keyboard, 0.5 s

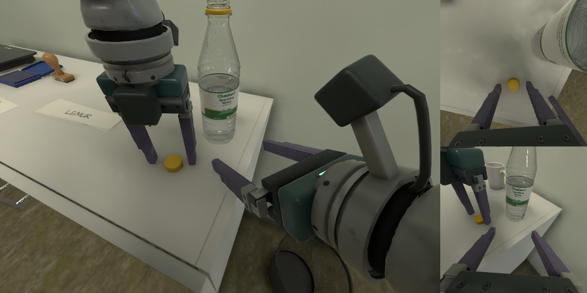R 39 190 159, -37 53 76, 90 0 44, 80. L -79 206 171, 0 100 0, 100 0 -3, 55. Camera 231, 0 73 68, 100 0 0

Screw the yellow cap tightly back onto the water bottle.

L> f6
